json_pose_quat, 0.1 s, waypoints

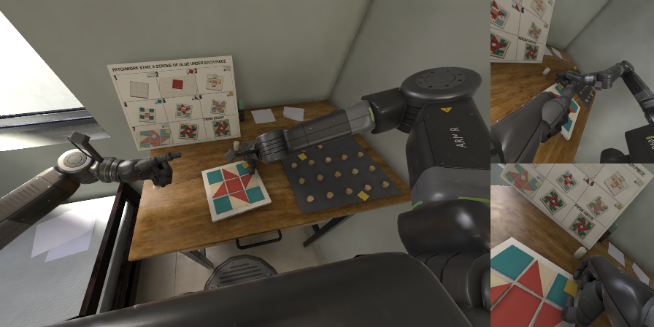R 425 -82 992, -1 8 -100, 99 14 0, 19, tips 17 23 107, 17 70 108, 7 44 70, -10 42 60, -21 40 55. L 312 131 1109, -71 -69 -17, -71 68 20, 0, tips 54 -100 78, 23 -47 56, 6 -37 54, -12 -35 50, -28 -38 61. Base. Head -10 52. Camera 66 -12 1474, 60 -11 -79, -17 -98 0
{"right": {"position": [0.425, -0.082, 0.992], "rotation": [0.031, -0.653, -0.756, -0.025], "gripper": 0.019, "thumb": [0.017, 0.023, 0.107], "index": [0.017, 0.070, 0.108], "middle": [0.007, 0.044, 0.070], "ring": [-0.010, 0.042, 0.060], "little": [-0.021, 0.040, 0.055]}, "left": {"position": [0.312, 0.131, 1.109], "rotation": [0.619, 0.358, -0.675, 0.180], "gripper": 0.000, "thumb": [0.054, -0.100, 0.078], "index": [0.023, -0.047, 0.056], "middle": [0.006, -0.037, 0.054], "ring": [-0.012, -0.035, 0.050], "little": [-0.028, -0.038, 0.061]}, "base": [0.000, 0.000, 0.000], "head": [-0.176, 0.908]}

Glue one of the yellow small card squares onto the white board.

{"right": {"position": [0.425, -0.082, 0.993], "gripper": 0.016, "thumb": [0.017, 0.026, 0.107], "index": [0.017, 0.068, 0.108], "middle": [0.006, 0.043, 0.074], "ring": [-0.010, 0.040, 0.067], "little": [-0.021, 0.039, 0.060]}, "left": {"position": [0.312, 0.132, 1.109], "index": [0.023, -0.049, 0.056], "middle": [0.005, -0.041, 0.054], "ring": [-0.013, -0.037, 0.047], "little": [-0.029, -0.040, 0.060]}, "head": [-0.174, 0.905]}
